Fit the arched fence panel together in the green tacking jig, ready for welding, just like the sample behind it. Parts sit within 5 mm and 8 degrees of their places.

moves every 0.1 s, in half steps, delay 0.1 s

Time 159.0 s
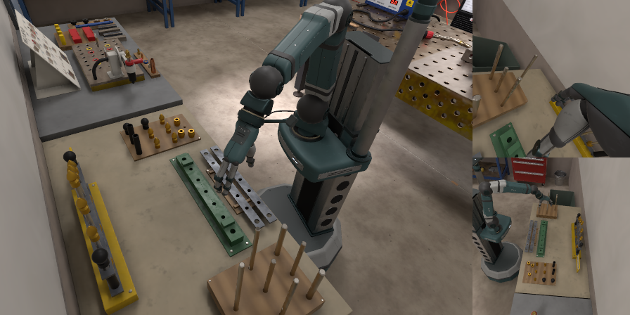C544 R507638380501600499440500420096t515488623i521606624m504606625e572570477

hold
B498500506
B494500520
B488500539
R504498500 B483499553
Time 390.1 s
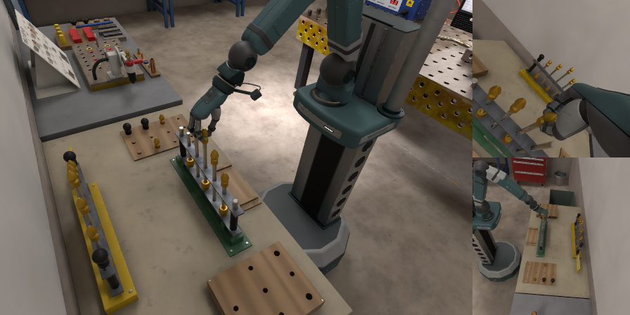C544 R483637419494600502417496444010t515534624i524560625m506557625e570534474

Rt500505499i499497499m500495498
Rt500502499i500499499m500498499
Rt500499500i500501500m500501500
Rt500497500i500503500m500504500
Rt500495500i500505500m500506500
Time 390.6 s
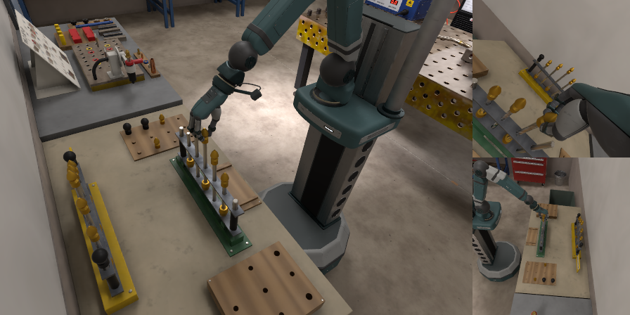C544 R483637419494600502417496444012t515532624i524561625m506558625e570534474

Rt500484500i500515500m500518500
Rt500487500m500515500
Rt500491500i500509500
hold
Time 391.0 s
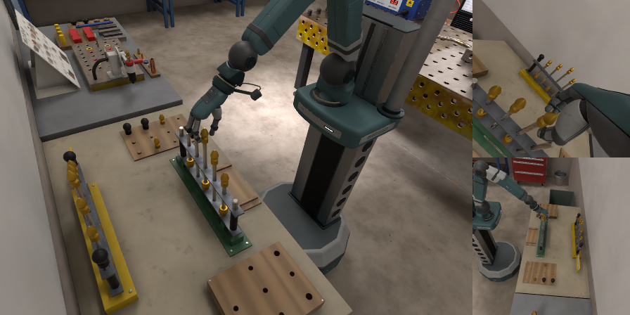C544 R483637419494600502417496444040t515519625i524574625m506574625e570534474

Rm501501500
hold
hold
R498500504
R486504517500504500500
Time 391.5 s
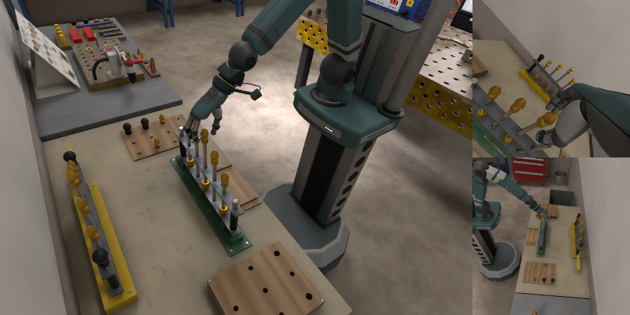C544 R483637419494600502417496444042t515518625i524575625m507576625e570534474

R472508535500510500500
R451516555498518499500
R436524570499522497500
R429532579501524498500
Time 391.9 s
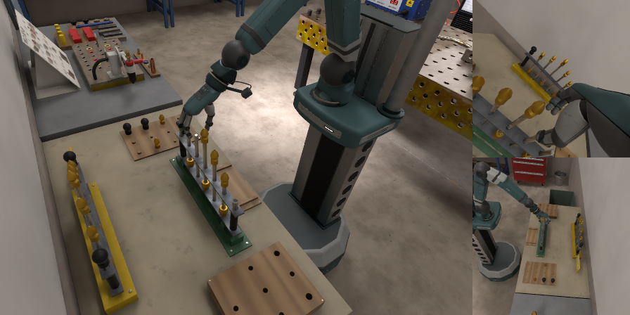C544 R472641431496600502410497456042t515518625i524575625m507576625e564536475

R431536583500522500500
R437540589500522500500
R440540592500524500500
R443542594500524500500
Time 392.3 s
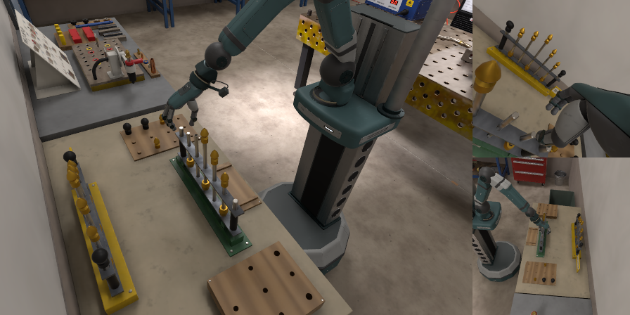C544 R461648446497600502405498469042t515518625i524575625m507576625e554540476

R447542596500522500500
R450542598500522500500
R449542597500522500500
R449542597500522500500
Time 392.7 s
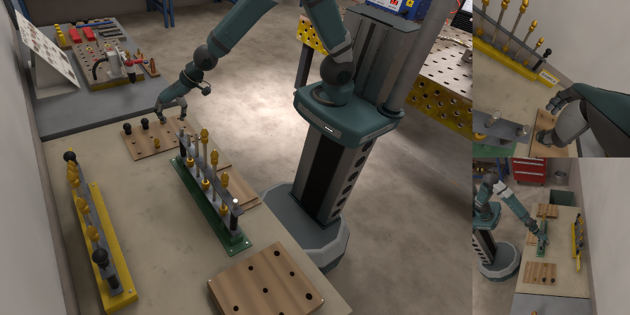C544 R450657466498600502401499485042t515518625i524575625m507576625e543545481

R449542597500520500500
R449542597500520500500
R451540596500520500500
R455542598500520500500
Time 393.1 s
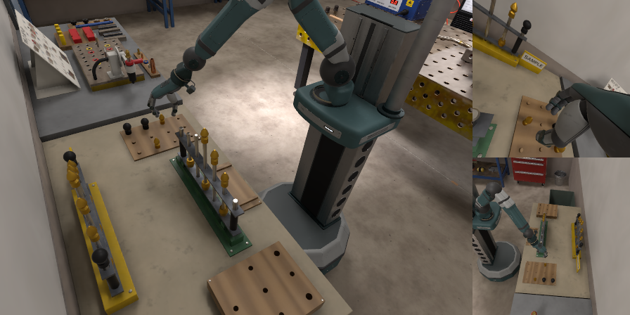C544 R440666485500600501400500500042t515518625i524575625m507576625e533553487

R461542600500518500500
R467544601499518502500
R472546601499518502500
R475556596500518500500
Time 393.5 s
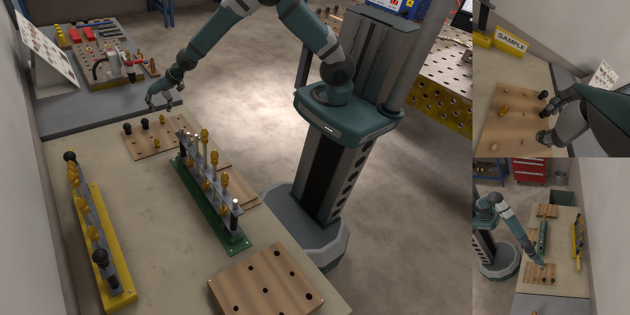C544 R432675505500600501401500513042t515518625i524575625m507576625e525562496

R478562586500516500500
R482556566500512500500
R487544543500508500500
R495524522
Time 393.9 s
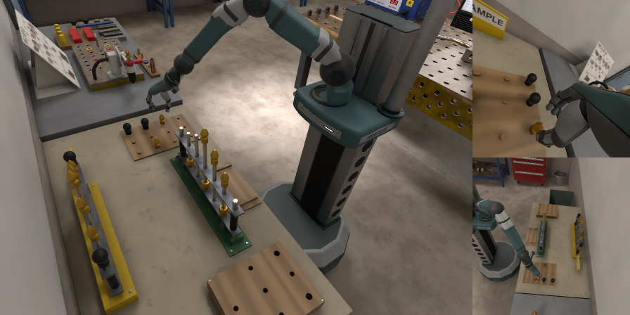C544 R428687519501600500403501522042t515518625i524575625m507576625e519572502

hold
hold
hold
hold
hold
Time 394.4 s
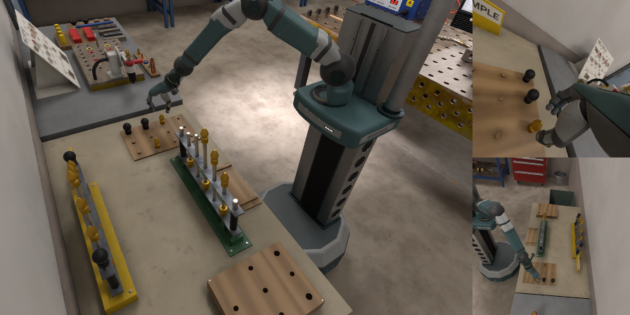C544 R428688520501600500403501523042t515518625i524575625m507576625e518573503

R500512500t501506500i500496500m500495500
R500526500
R500542500t500506500i500496500m500495500
R500550500t500505500i500496500m500495500
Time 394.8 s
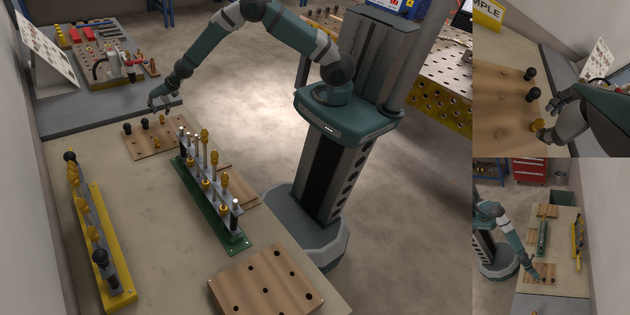C544 R428694520501600500403501523032t515524625i524571625m507571625e516576503

R500546500t500505500i500496500m500495500
R500534500t500505500i500496500m500495500
R500518500t500505500i500496500m500495500
Rt500505500i500496500m500495500
